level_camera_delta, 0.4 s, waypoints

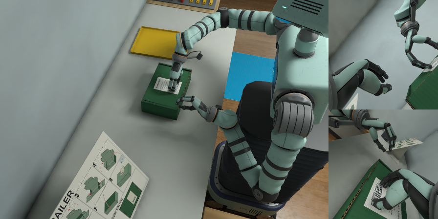R 56 925 827, -1 100 0, -45 0 -89, 40, tips 13 13 104, 18 66 105, 4 66 105. L 70 882 686, -87 42 25, 39 91 -17, 13, tips 12 -26 105, 18 -52 105, 3 -52 105. Base. Camera 1812, 1 80 60, 100 -1 0

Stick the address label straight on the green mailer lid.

R509490499500500499500t500500501i499499500m499501500 L500500500500500500501t500500500i500501500m500500500 B500500500
